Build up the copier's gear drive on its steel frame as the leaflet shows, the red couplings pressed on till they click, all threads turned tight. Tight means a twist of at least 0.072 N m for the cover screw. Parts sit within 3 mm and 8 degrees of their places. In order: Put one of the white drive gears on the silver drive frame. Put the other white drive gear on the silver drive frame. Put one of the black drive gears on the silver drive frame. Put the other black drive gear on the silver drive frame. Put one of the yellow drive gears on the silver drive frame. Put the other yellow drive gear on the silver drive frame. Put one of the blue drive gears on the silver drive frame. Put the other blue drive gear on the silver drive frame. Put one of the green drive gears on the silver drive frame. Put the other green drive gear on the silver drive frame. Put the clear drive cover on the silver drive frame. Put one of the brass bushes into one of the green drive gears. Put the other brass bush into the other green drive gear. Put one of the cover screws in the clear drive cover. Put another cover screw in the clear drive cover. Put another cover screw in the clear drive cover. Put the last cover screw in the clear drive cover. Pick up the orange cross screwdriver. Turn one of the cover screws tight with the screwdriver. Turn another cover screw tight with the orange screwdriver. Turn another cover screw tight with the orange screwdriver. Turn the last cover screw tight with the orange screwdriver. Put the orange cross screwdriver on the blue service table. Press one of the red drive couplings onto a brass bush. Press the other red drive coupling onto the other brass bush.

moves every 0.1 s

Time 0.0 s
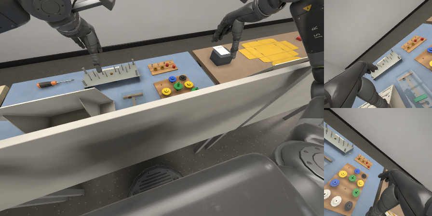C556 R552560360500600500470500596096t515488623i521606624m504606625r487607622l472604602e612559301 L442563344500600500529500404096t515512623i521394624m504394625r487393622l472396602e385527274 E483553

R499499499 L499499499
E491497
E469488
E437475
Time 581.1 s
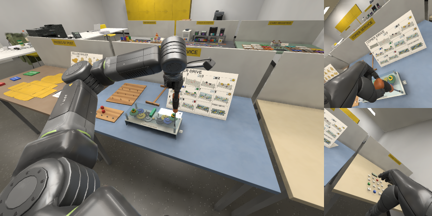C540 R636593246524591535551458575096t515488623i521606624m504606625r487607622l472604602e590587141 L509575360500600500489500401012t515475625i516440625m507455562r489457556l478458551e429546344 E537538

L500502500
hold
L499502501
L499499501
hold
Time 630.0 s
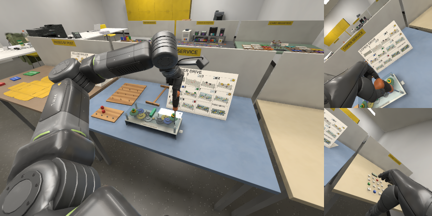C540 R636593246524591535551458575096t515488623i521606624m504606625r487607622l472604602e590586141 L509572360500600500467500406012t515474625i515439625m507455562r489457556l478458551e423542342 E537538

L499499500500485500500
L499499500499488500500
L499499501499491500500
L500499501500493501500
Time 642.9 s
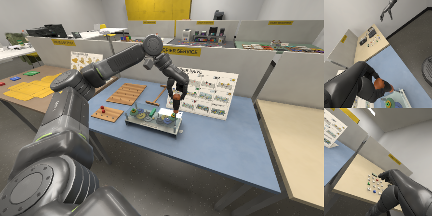C540 R636593246524591535551458575096t515488623i521606624m504606625r487607622l472604602e590586141 L510577359501600500404500528012t516474624i516440625m507455562r489457556l478458551e419552341 E537538

hold
Lt499490498
hold
L500501501500499500500
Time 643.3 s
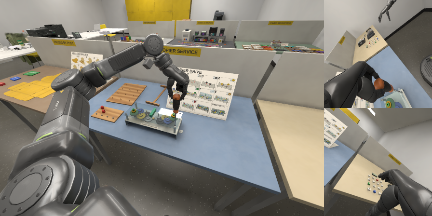C540 R636593246524591535551458575096t515488623i521606624m504606625r487607622l472604602e591586141 L510577359500600500404500529012t515475624i516440625m507455562r489457556l478458551e420551342 E537538

L500499501500497500500
L500498501499494500500
L500498501499489500500
L499498501500481500500
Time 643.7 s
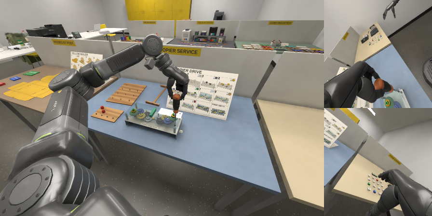C540 R636593246524591535551458575096t515488623i521606624m504606625r487607622l472604602e590586141 L510576359500600500402500517012t515475624i516440625m507455562r489457556l478458551e419551341 E537538

L499498501500471500500t502489498
L499499501500461500500
L499499501500453500500
L500500501500449500500
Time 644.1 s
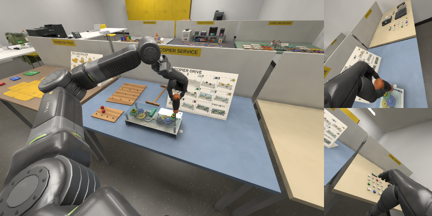C540 R636593246524591535551458575096t515488623i521606624m504606625r487607622l472604602e591586141 L510576359500600500408500462012t515474625i516440625m507455562r489457556l478458551e414550338 E537538

L500500501500447500500
L500501501500445500500e518487507
L499501501500443500500
L499502501500442501500
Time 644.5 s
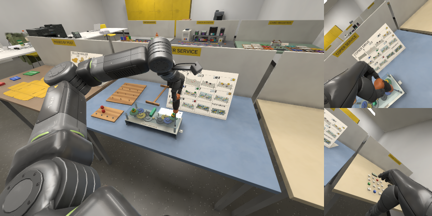C540 R636592246524591535551458575096t515488623i521606624m504606625r487607622l472604602e591586141 L509576359501600500460500408012t515474625i516440625m507455562r489457556l478458551e419545341 E537538

L500502501500472501500
L501502501500518501500
L499502501499549501500e466512488
L498502500499557500500
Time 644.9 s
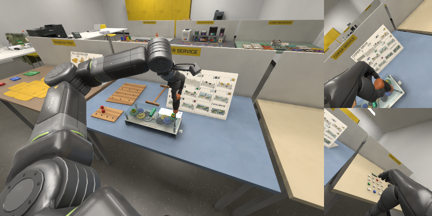C540 R636593246524591535551458575096t515488623i521606624m504606625r487607622l472604602e590586141 L510576359500600500439500421012t516474625i516440625m507455562r489457556l478458551e419546341 E537538

L499502500499556500500
L501502500500555499500
L502502500500555499500
L501502501499554499500e508504505
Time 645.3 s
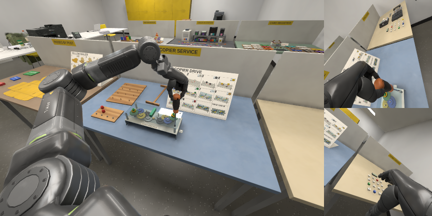C540 R636593246524591535551458575096t515488623i521606624m504606625r487607622l472604602e591586141 L510576359500600501401500485012t516474625i516440625m507455562r489457556l478458551e414550339 E537538

L501502500499554500500
L501501500499540499500
L501501500499519499500
hold
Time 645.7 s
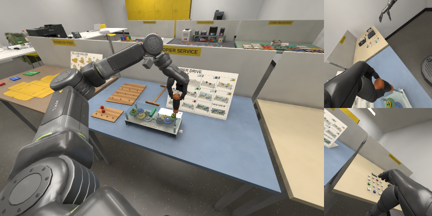C540 R636593246524591535551458575096t515488623i521606624m504606625r487607622l472604602e590586141 L510576359500600500404500528012t516474625i516440625m507455562r489457556l478458551e419551341 E537538

hold
hold
L500500501500499500500
L500498501500496500500
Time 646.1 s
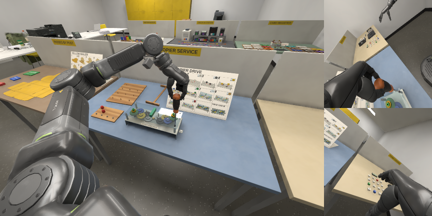C540 R636593246524591535551458575096t515488623i521606624m504606625r487607622l472604602e591586141 L510576359500600500404500527012t516474625i516440625m507455562r489457556l478458551e420551341 E537538

L500498501500491500500
L500498501500485500500
L499498501500474500500
L499499501500465500500
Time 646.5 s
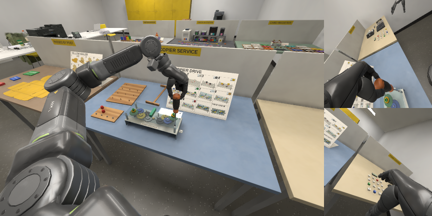C540 R636593246524591535551458575096t515488623i521606624m504606625r487607622l472604602e591586141 L510576359500600500400500500012t515474625i516440625m507455562r489457556l478458551e416551340 E537538

L499499501500457500500
L500500501500450500500e493491495
L500500501500447500500
L500501501500446500500
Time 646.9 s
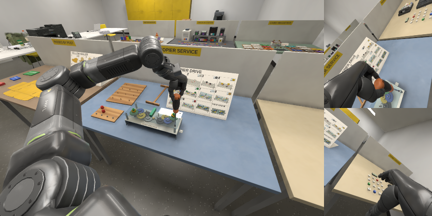C540 R636593246524591535551458575096t515488623i521606624m504606625r487607622l472604602e591586141 L510576359500600500423500437012t515474625i516440625m507455562r489457556l478458551e414547338 E537538

L499501501499444500500
L499502501499441500500
L499502501500456500500e532486510
L501502501500500501500
